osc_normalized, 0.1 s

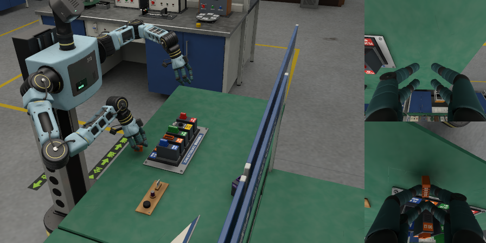R 409 -70 43, 35 15 -92, -39 92 0, 7, tips 19 -11 129, 19 12 130, -19 6 130, -19 -3 130. L 454 361 161, 41 2 -91, -5 100 0, 21, tips 19 19 131, 19 -19 131, -19 -19 131, -19 19 131. Base. Camera 1017 -1133 939, -31 78 -54, 93 36 -1

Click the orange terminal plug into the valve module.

[0.000, -0.001, 0.037, 0.000, 0.000, 0.000, 1.00, 0.000, 0.000, 0.000, 0.000, 0.000, 0.000, 0.000, 0.000, 0.000, 0.000, 0.000, 0.000, 0.000, 0.000, 0.000, 0.000, 0.000, 0.000, 0.62, 0.000, 0.000, 0.000, 0.000, 0.000, 0.000, 0.000, 0.000, 0.000, 0.000, 0.000, 0.000, 0.000, 0.000, 0.000]
